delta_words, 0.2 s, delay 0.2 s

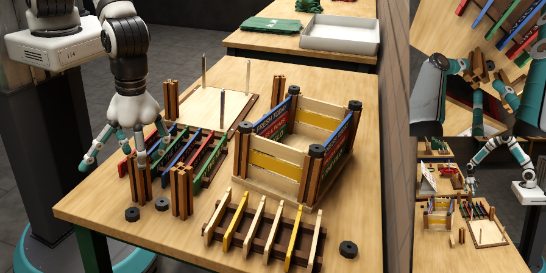R -142 428 646, 0 100 0, 80 0 -60, 54, tips 0 -35 146, 113 -37 129, 21 29 146, -21 29 147, -113 -37 129. Base. Camera 558, 0 51 86, 100 0 0

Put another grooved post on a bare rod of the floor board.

R down 16 near 1 tipaway 0 close 14t500508500i499500501m496495500r505494500l501500501
